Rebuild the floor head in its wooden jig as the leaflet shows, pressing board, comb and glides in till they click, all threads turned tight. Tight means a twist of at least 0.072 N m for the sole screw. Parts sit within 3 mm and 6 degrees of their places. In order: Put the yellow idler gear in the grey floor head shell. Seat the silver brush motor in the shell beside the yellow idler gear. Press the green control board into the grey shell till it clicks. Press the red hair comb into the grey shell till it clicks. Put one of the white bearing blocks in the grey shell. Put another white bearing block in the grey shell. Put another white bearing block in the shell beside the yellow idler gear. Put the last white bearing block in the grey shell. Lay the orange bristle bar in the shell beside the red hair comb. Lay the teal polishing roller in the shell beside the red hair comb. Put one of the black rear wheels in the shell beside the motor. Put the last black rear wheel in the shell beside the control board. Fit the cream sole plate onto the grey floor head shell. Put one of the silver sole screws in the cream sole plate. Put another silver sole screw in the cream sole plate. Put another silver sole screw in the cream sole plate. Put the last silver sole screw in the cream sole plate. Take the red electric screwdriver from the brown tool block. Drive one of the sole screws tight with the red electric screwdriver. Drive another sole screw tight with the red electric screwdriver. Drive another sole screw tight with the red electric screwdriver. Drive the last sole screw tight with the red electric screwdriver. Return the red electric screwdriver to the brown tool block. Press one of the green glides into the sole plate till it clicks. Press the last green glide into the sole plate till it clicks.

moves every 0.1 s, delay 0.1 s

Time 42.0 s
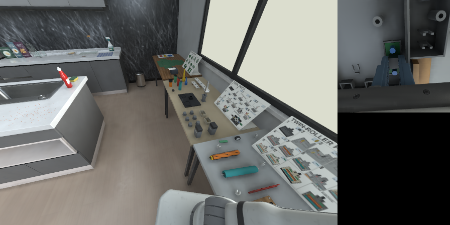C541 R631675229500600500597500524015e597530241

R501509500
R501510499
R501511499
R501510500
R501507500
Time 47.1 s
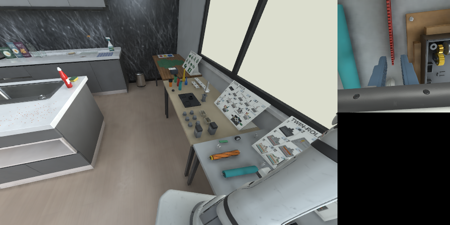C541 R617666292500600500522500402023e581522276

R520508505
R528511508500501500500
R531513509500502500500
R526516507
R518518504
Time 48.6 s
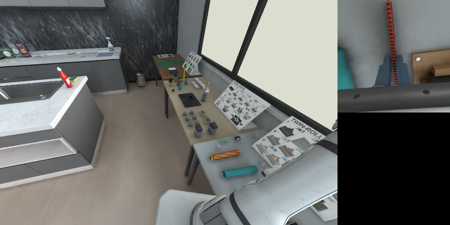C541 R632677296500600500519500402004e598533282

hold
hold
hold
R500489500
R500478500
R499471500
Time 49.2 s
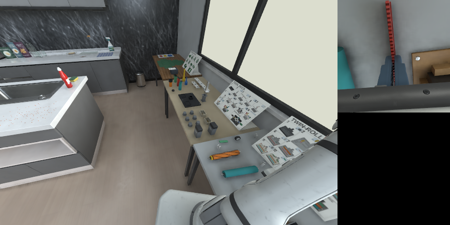C541 R632676296500600500519500402003e596532281

R499472500
R500477500
R500484500
R500492500
R501497500
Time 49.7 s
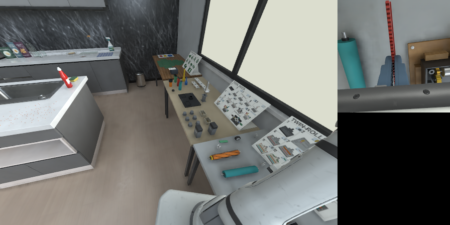C541 R632663296500600500519500402003e586525277

hold
R500500500
R500500498 B500500504
B496500513
B489500530
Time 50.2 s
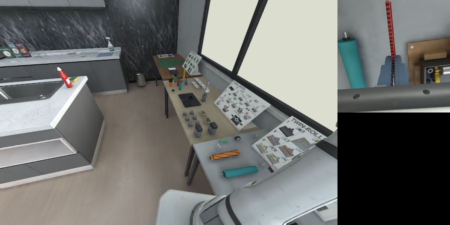C541 R633662295500600500519500402003e586525276

R500499500 B482500548
B478500565
R499500501 B476499578
B477499582
B481500577
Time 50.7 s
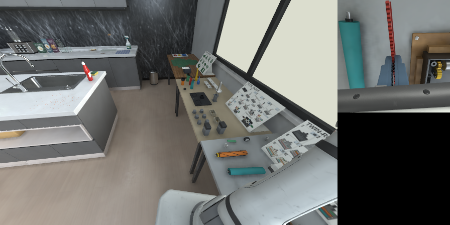C541 R632662296500600500519500402003e587525277

B488500563
hold
R502501499 B506498517
B518498496
B529497477
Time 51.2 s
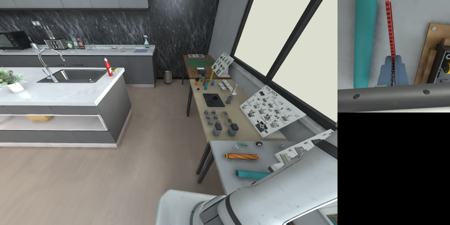C541 R633662296500600500519500402003e586525276

R501500500 B537496459
B543495447
B546495441
B545495441
B541495445
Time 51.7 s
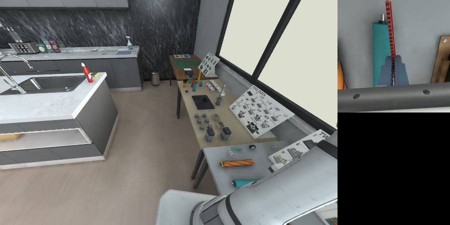C541 R633662295500600500519500402003e585525275

B533494455
B522494473
B509493490
R499499498
hold
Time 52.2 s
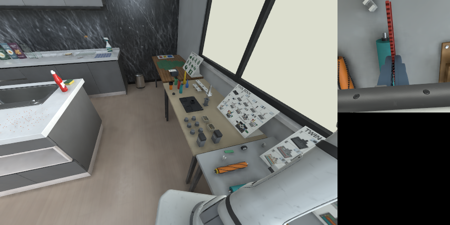C541 R633662295500600500519500402003e586525276

R500500501
hold
hold
hold
hold
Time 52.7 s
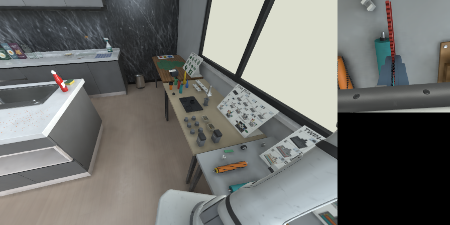C541 R633662296500600500519500402003e586525277

R498499492500505500500 B500500500
R495497483500510500500
R493496473500514500500
R492496471500517500500
R492496469500519500500
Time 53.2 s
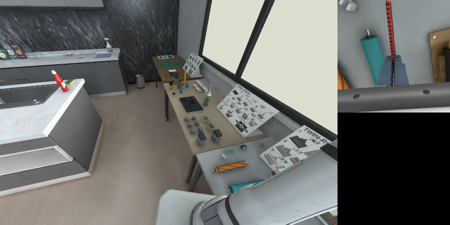C541 R630661287500600500503500400003e584523273

R491495467500520500500
R490495467500519500500
R491495467500519500500
R491495467500519501500
R491496467499519501500
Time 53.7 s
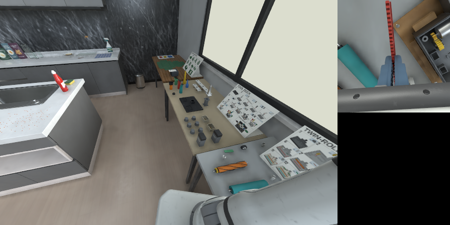C541 R626658270500600501468501405003e579520264

R491496468499519500500
R491495468500519500500
R491495467500519500500
R491496467499519501500
R491496468499519501500
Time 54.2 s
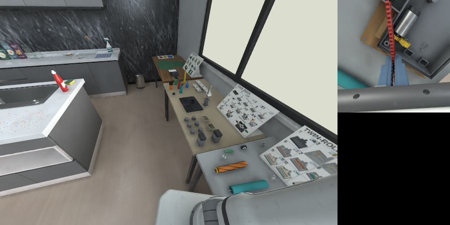C541 R621656252500600502437501423003e573518256

R491495468500519500500
R492495467500519500500
R492495467499519500500
R492495468499519501500
R491497468500519501500
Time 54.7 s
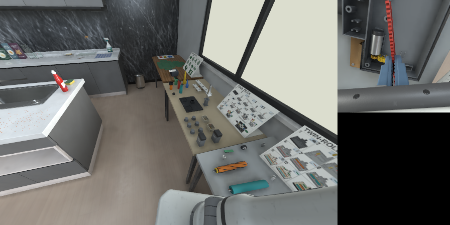C541 R616654235500600502414501450003e568517250

R491503468500519501500
R492512470499518501500
R496525481499511500500
R499535493
R500533499
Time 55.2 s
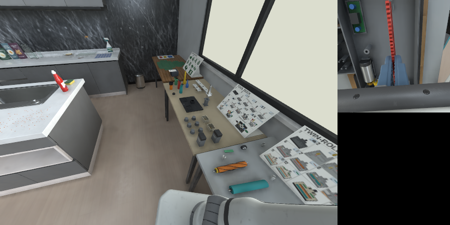C541 R612661221500600502403500476003e572519243

R500523500500500500500
R499511500
R500504500
hold
hold
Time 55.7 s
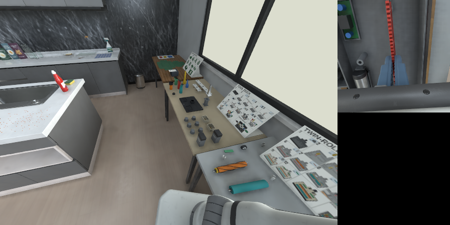C541 R612669221499600502403500476003e582524237

hold
R500505501501500500500
R500510501503501501500
R500509500
R500505500
R500502500500501500500
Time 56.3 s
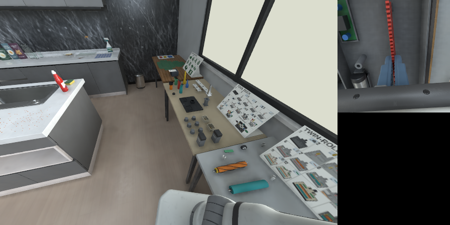C541 R612672222499600505403500476003e585526235

R501502498
R501502498499501500500
R500502500498501499500
R500502502
hold
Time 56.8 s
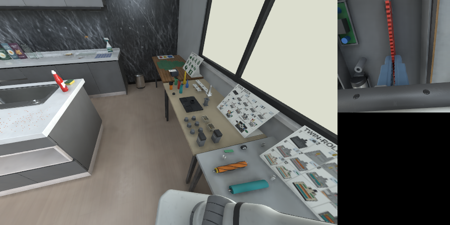C541 R612673221499600503402500478003e587526234

R499501501501499500500
R499501500501498500500
R500501500501497501500
R501501500500497501500
R501501500501499500500
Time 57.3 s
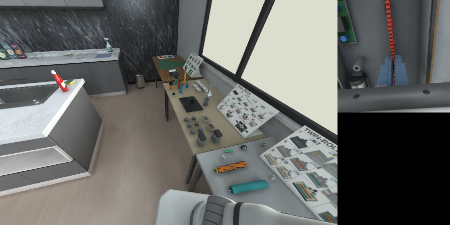C541 R612674221499600502403500476003e587526234

R500501500
R500501500500501500500
R500502501
hold
hold
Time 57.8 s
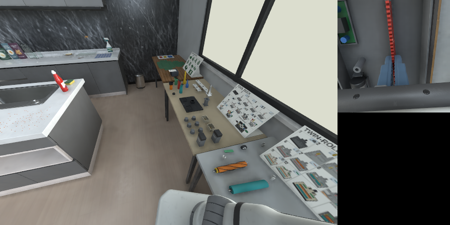C541 R612674221499600502403500476003e587527234

hold
R500504500
R500507500
R500508500
R500509500
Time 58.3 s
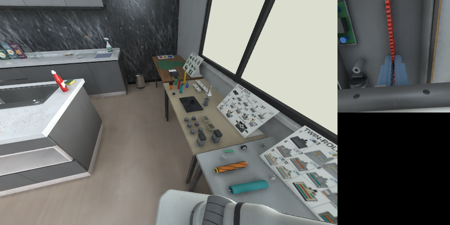C541 R612675221499600502403500476003e588527234

hold
hold
R500506500
R500502500
R500500500
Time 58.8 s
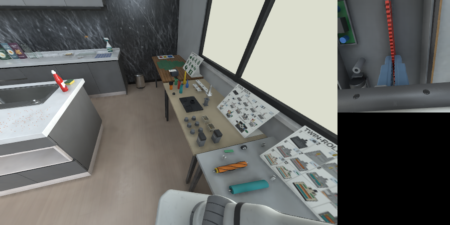C541 R612675221499600502403500476003e588527234

R500498500
R500497500
hold
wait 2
R500499500500500500511
hold
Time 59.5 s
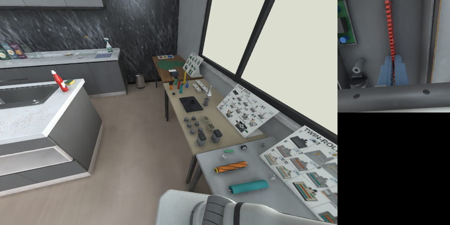C541 R612674221499600503403499476003e587527234

hold
hold
R500493500
R500481500
R501470506
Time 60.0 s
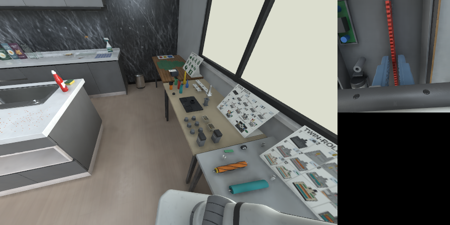C541 R612673221499600503403499476014e586526235

R506466515500498499500
R512474528500495500503
R518490540500493500500
R522502546500492500503
R522506549500492500500
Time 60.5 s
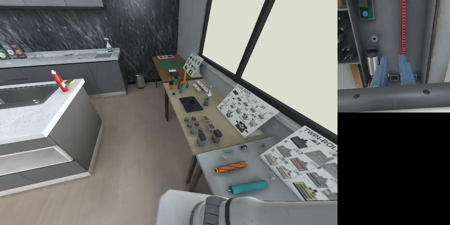C541 R617660232499600502405500470017e576519246

R522506549500492500500
R522505549500491499500
R522505549501491499503
R523505550501491499500
R523506550501492500500
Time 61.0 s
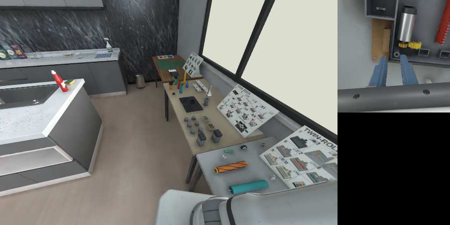C541 R629662258499600501410500455021e584522258

R522506549500492500500
R522506549500492500504
R522506549500491500500
R523506549501491499500
R523506549501492499500
